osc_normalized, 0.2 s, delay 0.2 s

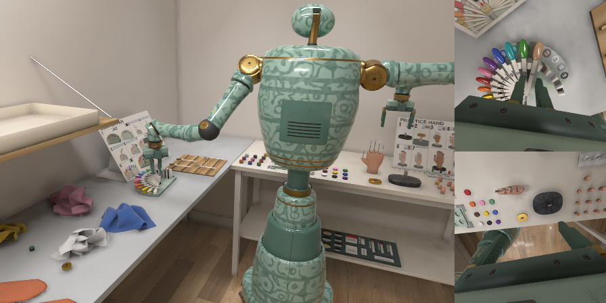R 319 -439 292, 0 0 -100, 0 -100 0, 110. L -41 664 62, 0 1 -100, 65 -76 -1, 21. Base. Camera -1342 18 654, 92 21 -32, 23 -97 2

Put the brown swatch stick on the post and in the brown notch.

[0.000, 0.000, 0.000, 0.000, 0.000, 0.000, -1.00, 0.020, -0.009, 0.096, 0.000, 0.000, 0.014, 0.62, 0.000, 0.000, 0.000]
